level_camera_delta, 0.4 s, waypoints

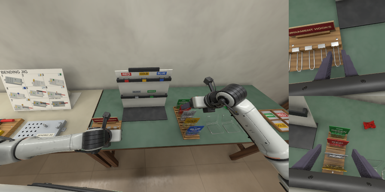R 278 445 358, -3 86 50, 100 0 5, 93. L -172 552 247, -2 89 46, 100 0 5, 28. Base. Head 7 45. Camera 1357, 0 70 71, 100 0 0

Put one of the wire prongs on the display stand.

L500492500500501500484 B500500500 E497500
